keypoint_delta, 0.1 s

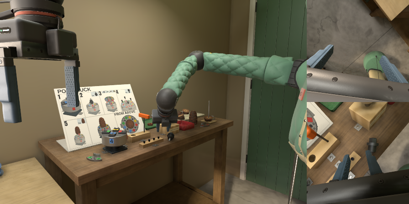R 43 282 960, -5 78 62, 100 0 8, 37. L -169 56 326, 0 100 0, 30 0 95, 110. Base. Camera 350, 0 16 99, 100 1 0

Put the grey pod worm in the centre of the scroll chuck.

R506515496539486528537485501 L500500499500499500500499500
